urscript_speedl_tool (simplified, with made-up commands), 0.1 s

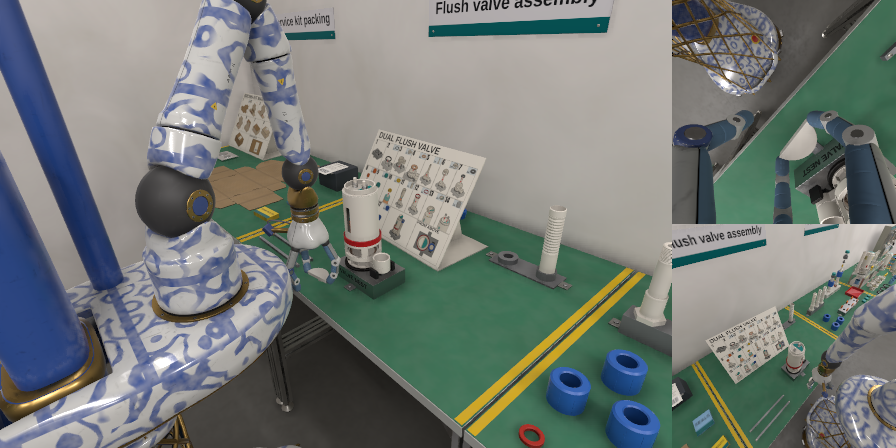R -95 520 775, 0 100 0, 68 1 74, 68, tips 0 -47 147, 35 18 149, -36 18 149. Base. Camera 593, -4 45 89, 100 8 0

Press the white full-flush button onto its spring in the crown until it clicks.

speedl(in_tool([-0.016, 0.010, -0.210, -0.02, 0.00, -0.72]), a=5)
rq_move(159)
set_thumb([0.000, 0.000, 0.000])
set_index([0.000, 0.000, 0.000])
set_middle([0.000, 0.000, 0.000])
set_base([0.000, 0.000, 0.00])
